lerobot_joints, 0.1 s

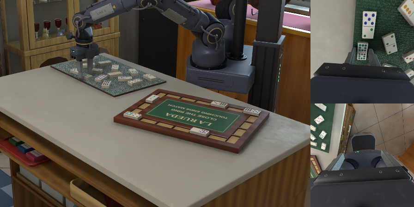R joints -52 16 -2 90 -12 89 52, 309 3 316, 0 0 -100, 0 -100 0, 110. L joints 46 44 36 80 -49 65 -20, 505 425 25, -1 0 -100, -41 -91 0, 37. Torso joints 481. Base. Camera -447 2178 713, 32 -87 -38, -93 -35 3
{"right_j1.pos": -52.4, "right_j2.pos": 15.8, "right_j3.pos": -1.9, "right_j4.pos": 90.5, "right_j5.pos": -12.1, "right_j6.pos": 89.5, "right_j7.pos": 52.2, "right_grip.pos": 100, "left_j1.pos": 45.8, "left_j2.pos": 43.9, "left_j3.pos": 36.3, "left_j4.pos": 79.9, "left_j5.pos": -49.0, "left_j6.pos": 64.8, "left_j7.pos": -20.3, "left_grip.pos": 33, "t1.pos": 481.3, "forward.pos": 0.0, "left.pos": 0.0, "turn_left.pos": 0.0}

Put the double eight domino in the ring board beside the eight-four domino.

{"right_j1.pos": -52.4, "right_j2.pos": 15.8, "right_j3.pos": -1.9, "right_j4.pos": 90.5, "right_j5.pos": -12.1, "right_j6.pos": 89.5, "right_j7.pos": 52.3, "right_grip.pos": 100, "left_j1.pos": 45.8, "left_j2.pos": 44.1, "left_j3.pos": 36.3, "left_j4.pos": 79.6, "left_j5.pos": -49.0, "left_j6.pos": 64.9, "left_j7.pos": -20.5, "left_grip.pos": 13, "t1.pos": 481.3, "forward.pos": 0.0, "left.pos": 0.0, "turn_left.pos": 0.0}
